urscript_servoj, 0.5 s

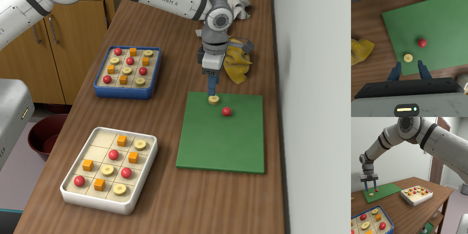R joints -18 52 65 0 64 25, 708 210 73, -1 -1 -100, -13 -99 1, 45. Torso joints 494. Base. Camera 756 -776 840, -12 74 -67, 99 13 -3
servoj([-0.3137, 0.9016, 1.1428, -0.0005, 1.1115, 0.4423])
rq_move(151)
set_torso([0.494])
set_base([0.000, 0.000, 0.0000])

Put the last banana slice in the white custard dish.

servoj([-0.3152, 0.9141, 1.1383, 0.0009, 1.0989, 0.4423])
set_base([0.000, 0.000, -0.0004])
